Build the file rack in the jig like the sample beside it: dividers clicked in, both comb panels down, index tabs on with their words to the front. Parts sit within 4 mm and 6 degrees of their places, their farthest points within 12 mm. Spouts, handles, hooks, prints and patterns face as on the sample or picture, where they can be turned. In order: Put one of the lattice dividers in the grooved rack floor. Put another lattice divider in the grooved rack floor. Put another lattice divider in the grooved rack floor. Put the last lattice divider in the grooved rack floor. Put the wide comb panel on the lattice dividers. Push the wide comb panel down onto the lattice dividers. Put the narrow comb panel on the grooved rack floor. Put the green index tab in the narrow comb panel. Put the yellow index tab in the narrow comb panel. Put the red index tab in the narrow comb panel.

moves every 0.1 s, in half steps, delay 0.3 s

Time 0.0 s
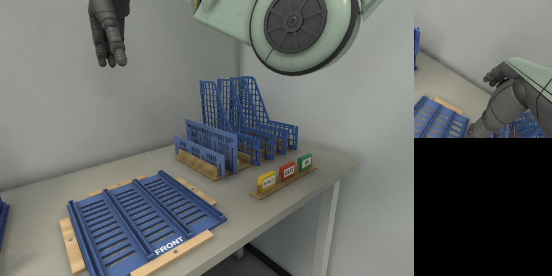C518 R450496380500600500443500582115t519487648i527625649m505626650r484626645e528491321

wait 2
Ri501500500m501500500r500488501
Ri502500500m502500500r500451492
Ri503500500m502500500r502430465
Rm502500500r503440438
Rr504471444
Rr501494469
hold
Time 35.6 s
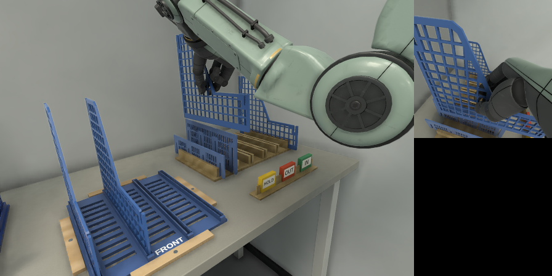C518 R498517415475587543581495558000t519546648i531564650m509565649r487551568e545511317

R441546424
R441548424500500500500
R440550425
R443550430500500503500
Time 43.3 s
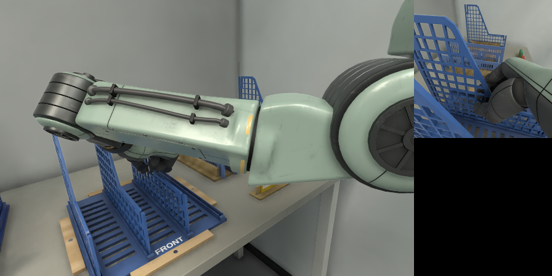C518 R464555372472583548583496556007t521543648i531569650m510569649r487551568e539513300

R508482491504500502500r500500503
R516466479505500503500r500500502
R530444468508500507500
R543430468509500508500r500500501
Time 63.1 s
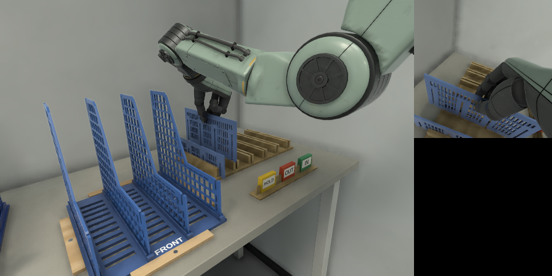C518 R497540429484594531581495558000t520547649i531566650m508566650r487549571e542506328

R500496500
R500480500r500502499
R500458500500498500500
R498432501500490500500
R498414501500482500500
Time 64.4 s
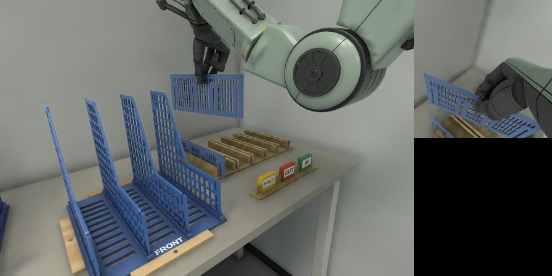C518 R496511429476594525560494580000t520547649i531566650m508566650r487552567e542504332

R486436496500466500500
R477444488500464500500
R464456478500464500500
R454468468500466500500
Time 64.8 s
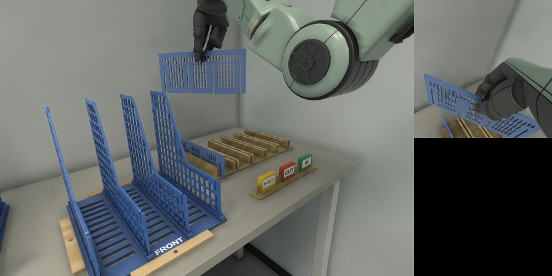C518 R494493429470594517533494594000t520547649i531566650m508566650r487552567e543500338

R438480455500466500500
R425494445500464500500
R420500439498464501500
R420500439498466501500
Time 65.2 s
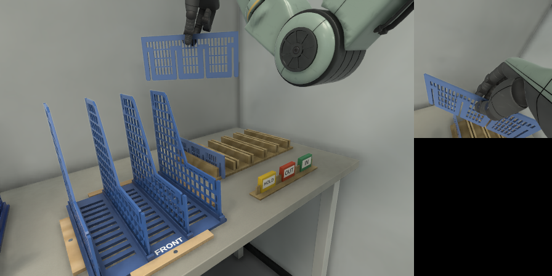C518 R486483424467594508506493600000t520547649i531566650m508566650r487552567e541497343

R420500439501466502500
R420500439501466502500
R418500437498466501500
R418502440498466501500
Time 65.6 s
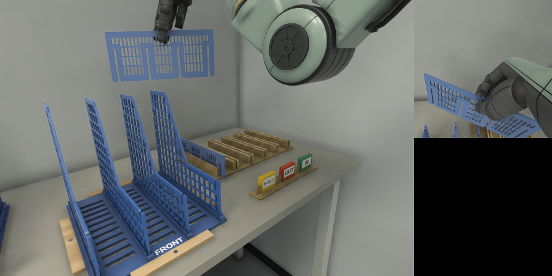C518 R469482411466594499479494598000t520547649i531566650m508566650r487552567e536496340

R425504445500468500500
R434508450500472500500
R453514464498478501500
R472518479500486503500
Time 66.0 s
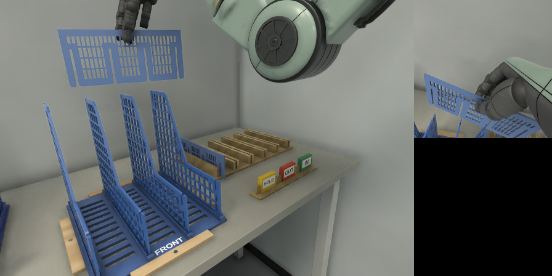C518 R451482397468594491454493589000t520547649i531566650m508566650r487552567e530494336

R488512492
R499504498498498501500
hold
hold
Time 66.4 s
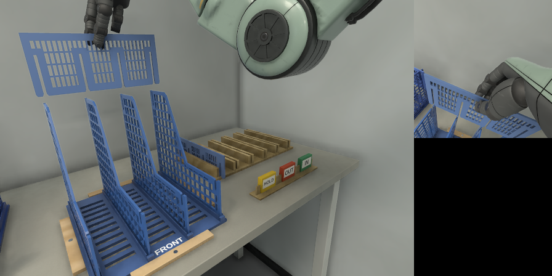C518 R440485388470594485440493580000t520547649i531566650m508566650r487552567e526493334

R500508500501502502500
R500516500
R499518498
R500520500
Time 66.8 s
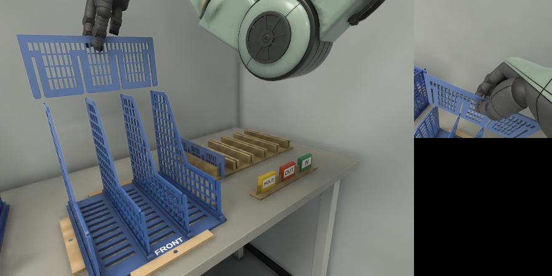C518 R439486388470594484439494579000t520547649i531566650m508566650r487552567e526494334

R500526500
R500532500
R502546499
R500546500
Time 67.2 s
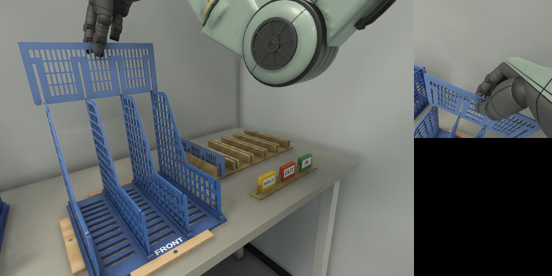C518 R439490388469594485440493579000t520547649i531566650m508566650r487552567e528496333

R501552502
R498560501
R500562500
R500554500
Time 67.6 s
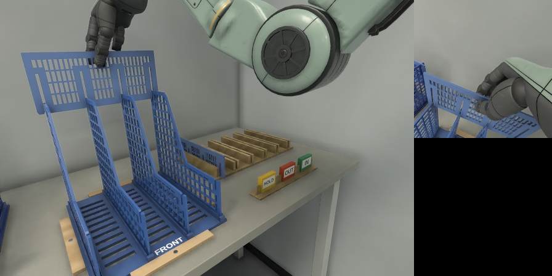C518 R439496388468594486440492579000t521548648i531566650m508566650r487552567e531498330

R500556500
R498552501494502499500
hold
hold
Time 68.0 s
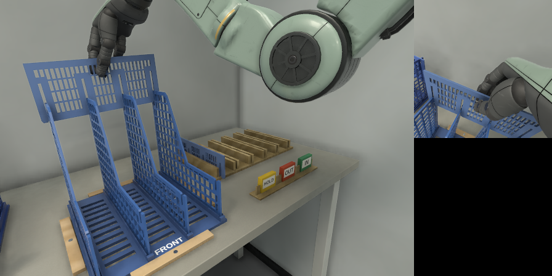C518 R439501388469594488439490579000t521547649i531565650m508565649r487552566e532500329

R501554504491500502500t500517494i499494498m500494497r499499502
R502562506490498503500t500523491i498491496m499491495
R502566506491500505500
R502564506491500505500t500523491r500500502
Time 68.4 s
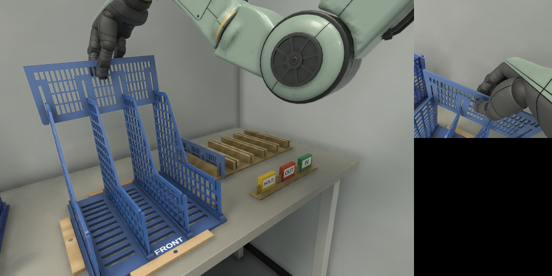C518 R439501388470595488439490578000t522546649i531565649m508564649r487552566e532500329

R502566506490500503500m500492496
hold
hold
Rt501526489i497489496m499490495
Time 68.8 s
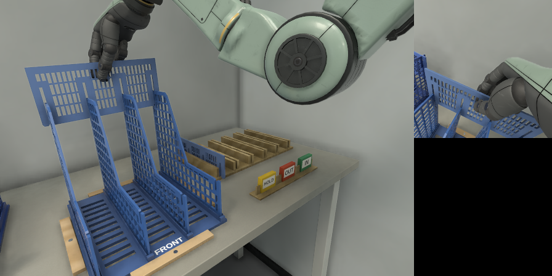C518 R440503388469594486436490577000t522547648i531565649m507564648r486552566e533501329

R501556504493500503500t501529487i497488495m499489494
R502556506493498503500t501530487i497487495
R502556506493498503500r500500502
hold
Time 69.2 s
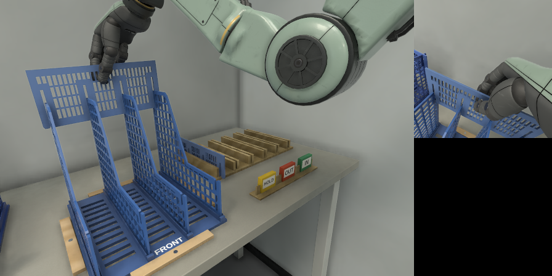C518 R440504388469594486436491576000t522547648i530565649m508563648r486552565e534501329

hold
R501554507491500502500
R501554507493498503500
hold
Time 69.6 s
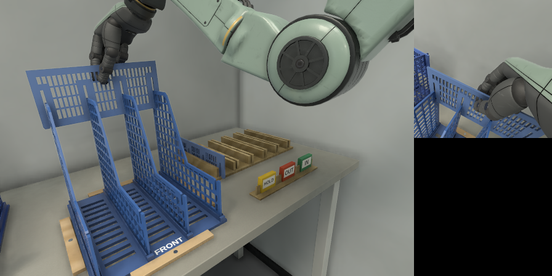C518 R440504388469594486434489574000t523548648i530565649m509563648r486552565e534501329

hold
R501542504494502502500
R501528504496502501500
R500516503498502501500t500528488i498487495m498489495
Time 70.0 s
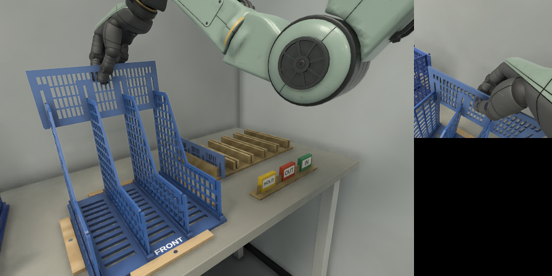C518 R440505388468594485432489573000t523548648i530566650m509563648r486552566e535501329

R500506503
R500498503497500503500
R501494504495498504500
R502494506495498504500
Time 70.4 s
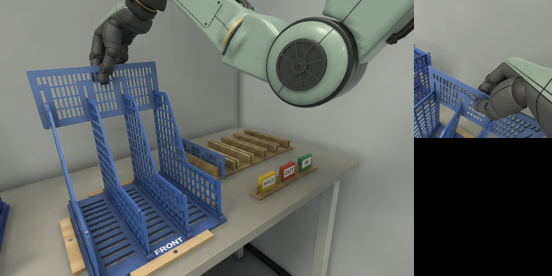C518 R440505388469594485432489573000t523548648i530566650m509563648r486552567e535502329

R502494506497500503500
hold
Rt501527488m498489494
hold
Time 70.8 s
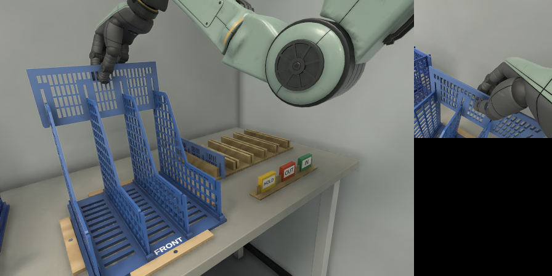C518 R440504389468593483432490572000t523548648i531566650m509563649r486552567e535501330

hold
R500502500
R500506500
R500512497501498502500
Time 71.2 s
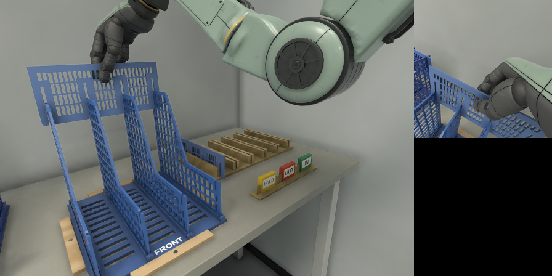C518 R440504389467593482432490573000t523548648i531566650m507564649r486552567e535501330

R500516497
R502520499
R500500500
hold
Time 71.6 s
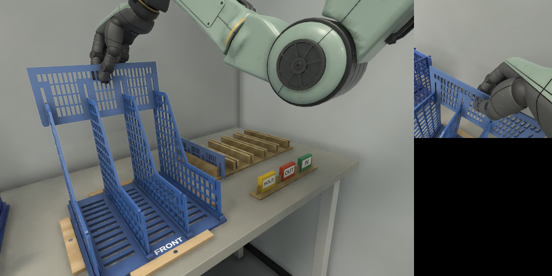C518 R440504389466593483432488572000t522548648i531567650m507563649r486552567e536502330

hold
hold
hold
hold
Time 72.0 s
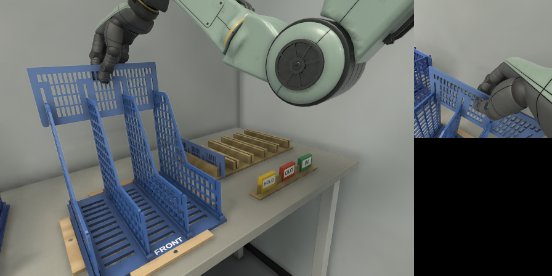C518 R440504389467593483431489572000t522548648i531566650m507563649r486552567e535501330

R500500500500502500500t500524490m500490495
R502498499t500523491i497487495m500491495
R502502499501502502500t500522491i497488495
R502506499t500521491m499492495
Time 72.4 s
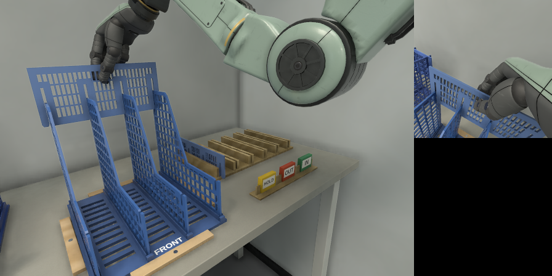C518 R440504389467593482431489572000t522548648i531566650m507563649r486552567e536502330

R502510499t500521492m499492496
R502516499t500520492i499489496
R502520499
R502524499
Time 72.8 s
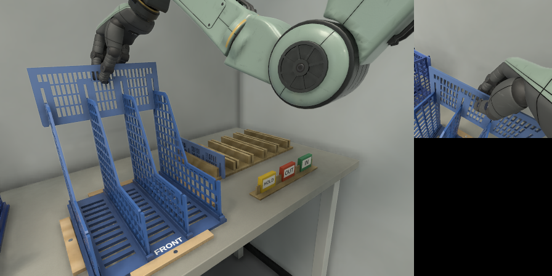C518 R440504389466593484432488573000t522548648i530566650m508564649r486552567e536502329

R498502501500500500500
R501500502498500501500
hold
hold
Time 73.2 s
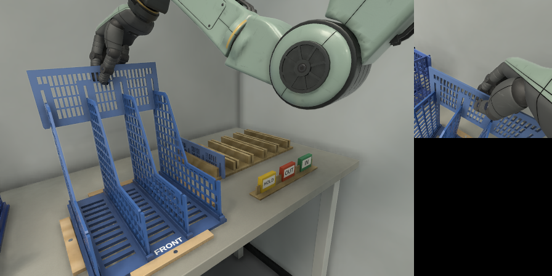C518 R440505389467593485432488572000t522548648i531567650m508564649r486552567e536502329

hold
hold
R501502502498500501500
R503498500497500503500t501526489i497485494m499489494
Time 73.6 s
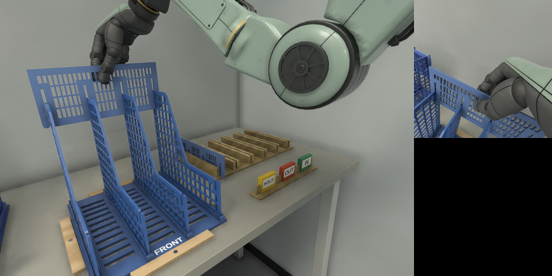C518 R440504389466593484432488572000t522548648i531567650m508564649r486552567e536502329

R503496500t501528488i496484493m499488494
R501494502m499488493
R501492502498500504500m500488493
hold
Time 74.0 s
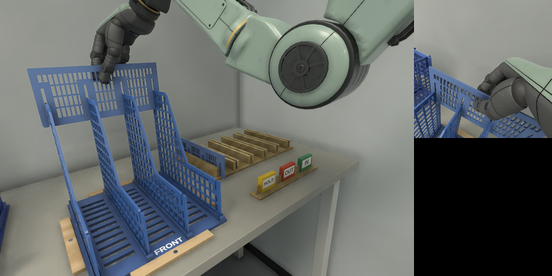C518 R440504389466592483432488572000t522548648i531566650m507564649r486552567e536502330

hold
R503496500500500500500
hold
hold
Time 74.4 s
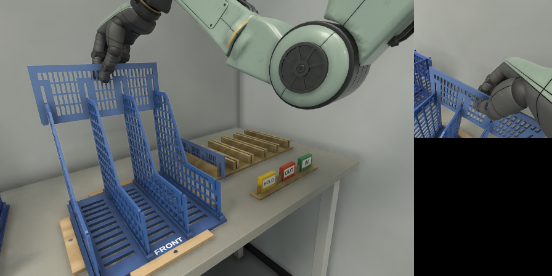C518 R440503389464592482432488572000t522548648i529566650m508563649r486552567e537502330

hold
R499500498
R497506497500498497500
R499510498
R499514498502500499500
R499518498
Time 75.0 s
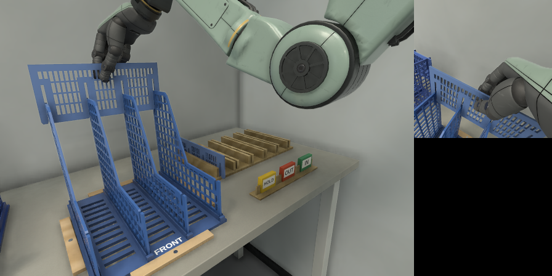C518 R440503389464592482432488572000t522548648i529566650m509563649r486552567e537502330

R498500501
R497500500
hold
hold
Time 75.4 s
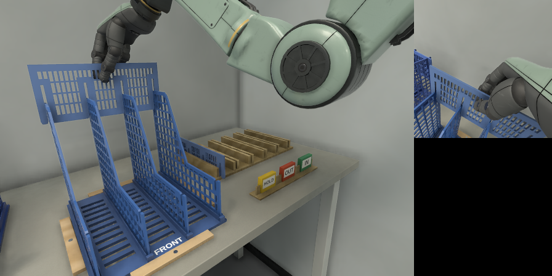C518 R440504389465592483432487572000t522548648i529566650m509563649r486552567e536502330

hold
hold
R500502497500500497500
R499504496502500496500
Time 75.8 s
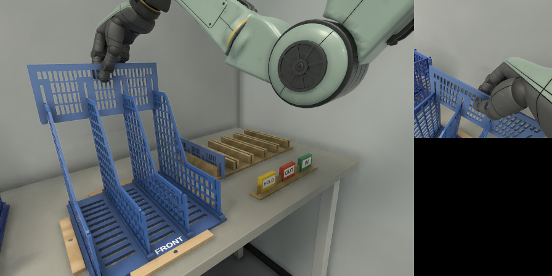C518 R440503389465592483431488572000t522548648i529566650m509563649r486552567e536502330

R497506497
R497508497502500499500
hold
hold
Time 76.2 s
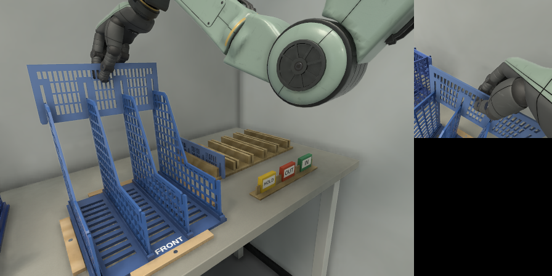C518 R440503389467593483431488572000t522548648i529566650m509564649r486552567e536502330

R497506497502500496500t502532485i498483492m498486492
R496504495
R496504495502498496500
R497502497
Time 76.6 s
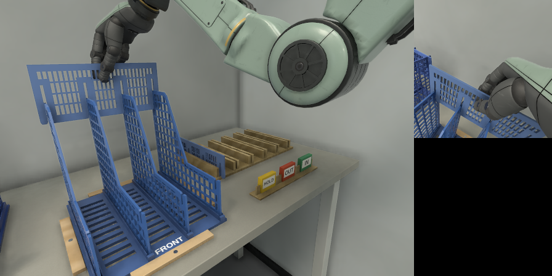C518 R440503389467593484431488572000t522548648i529566650m509564649r486552567e536502330

hold
R497502497502500499500
hold
hold
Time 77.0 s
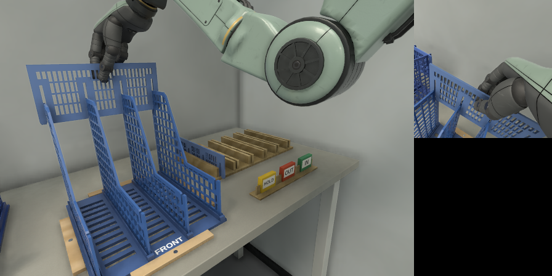C518 R440503389469594485431488571000t522548648i530566649m509563649r486552567e535501330

Rt501517494i498491497m499493497
R497504497t501500500i500499500m500499500
Rt500499500i500501500m500501500
hold
Rt500500499i500501499m500501499
Rt500499500i500501500
Rt500495500i500505500m500505500r500500501
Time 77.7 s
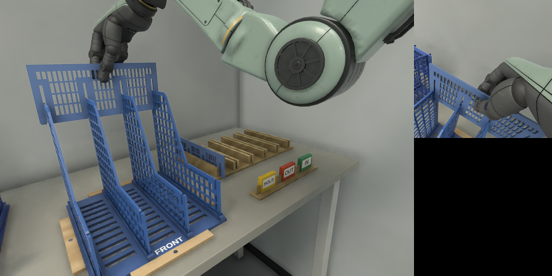C518 R440503389469594486431488571000t523547649i530568650m509565649r486552567e535501330

Rt498490500i500510500m500511500r500498505
Rm500512501r500499506
Rt498494500i500505500m500507501r500497508
R499502498i500500501m499502501r500499506
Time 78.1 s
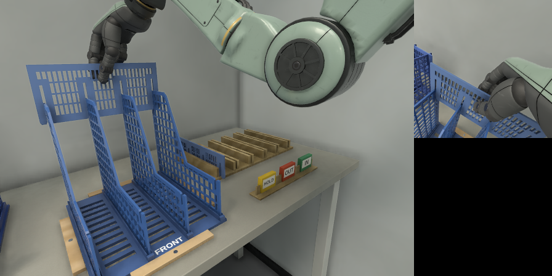C518 R439504388469594486431488571004t522545649i530570650m509567649r486552567e535501329

R487500490497502500500t499499500r500500507
R474498480494506499500r500499506
R459496469494510499500m500499500r500499507
R448492458493510501500r500499506
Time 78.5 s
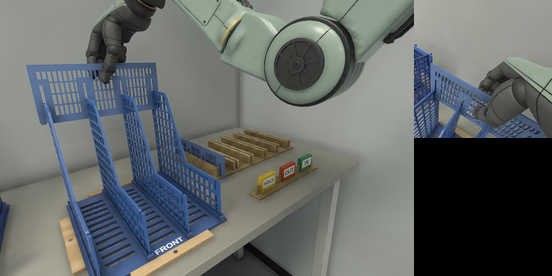C518 R439503388469594486431488571023t520536648i530578650m509577650r486549575e534501329

R448492458493510501500
R454492465494510499500t500501500i501497499m500498500r501500500
R466492474494508499500t500504500i501494499m500495500r500500497
R476494483496506501500i500494500r500500496
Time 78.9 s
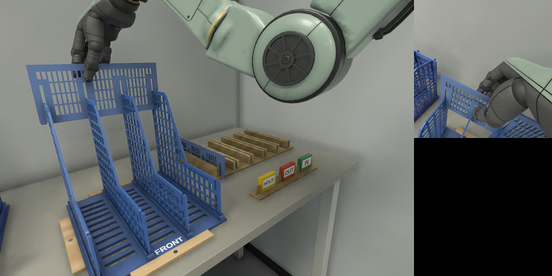C518 R431502382469594484435491576022t520536648i530577650m508577650r486548582e529499327

R488496492t499504500m500495500
Rt499503500i500496500m500495500
Rt500503500i500494500m500495500
Rt500504500m500495500
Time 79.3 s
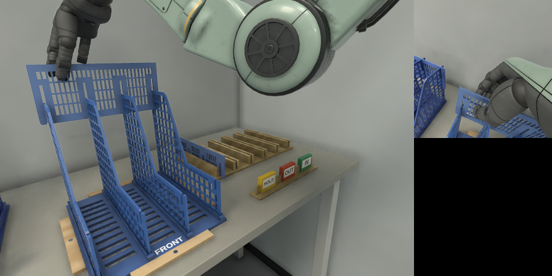C518 R424500376468593482439495579016t520538648i531573650m508573650r487548582e524497325

Rt500504500i500495500m500495500
Rt500504500i500500499m500499499
Rt500504500m500500499
Rt500504499i499496499m500496499
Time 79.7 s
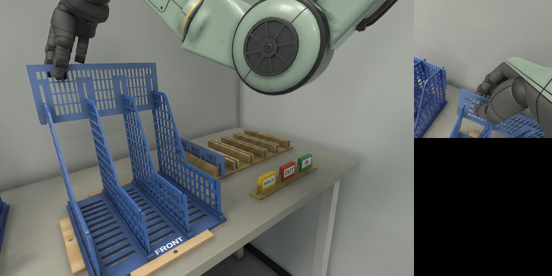C518 R423500375468593482440495580006t520542648i531567650m508567650r487548580e523497325

Rt501514495i498489497m499490496r500500497
Rt503523490i497484494m499485493r500500496
Rt503527488i496484494m499485492
Rt503528488r500500496
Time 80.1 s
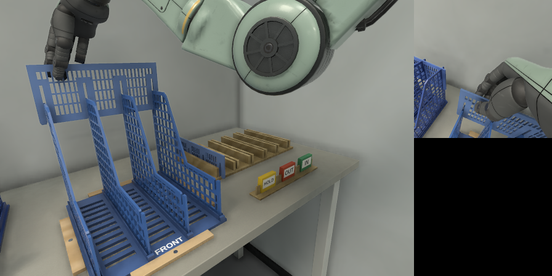C518 R423500375468593482440495580002t520546649i531567650m508566650r487548580e523497325

R499502498i496485494
R499508498500500497500r500500497
R499512498m496486493r500501497
R497514500499500496500
